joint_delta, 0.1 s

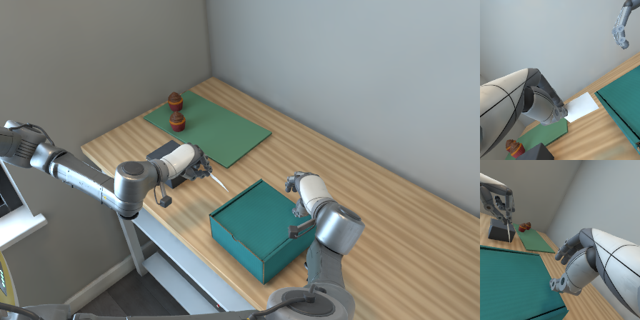R joints 66 36 -97 65 21 26 64, 739 -8 173, 9 51 -85, 42 76 50, 39, tips 14 23 134, 25 79 135, 6 78 135, -12 79 131. L joints 22 44 -61 110 -36 -71 94, 620 215 169, 58 10 -81, -80 -14 -59, 0, tips 18 -44 134, 18 -54 135, 7 -48 68, -11 -47 61. Torso joints 900. Base. Camera 244 -537 966, 40 62 -67, 82 -57 -3

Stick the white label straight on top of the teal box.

R500500500500500500500501t500500500i500499500m500500500r500500500 L549432487465535471462500t501474488i506529485m500500500r500500500 B500500500
